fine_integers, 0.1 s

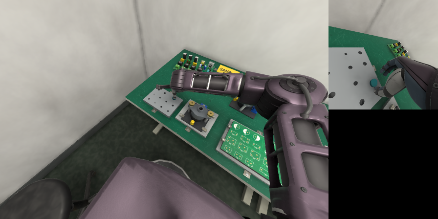R 471 182 811, 0 0 -100, 92 39 0, 37, tips 12 15 104, 20 64 105, 5 64 105, -8 33 55, -17 33 50. Base. Camera 111 35 1251, 47 28 -84, 51 -86 0
47069,18195,81052,17393,26106,-43,3664,1197,1457,10420,1967,6364,10524,511,6399,10542,-801,3344,5527,-1744,3282,5024,0,0,0

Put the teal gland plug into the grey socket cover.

47094,18121,80239,17453,26077,0,3690,1198,1382,10447,1969,6351,10523,522,6435,10518,-806,3335,5517,-1771,3284,4966,13,0,-3
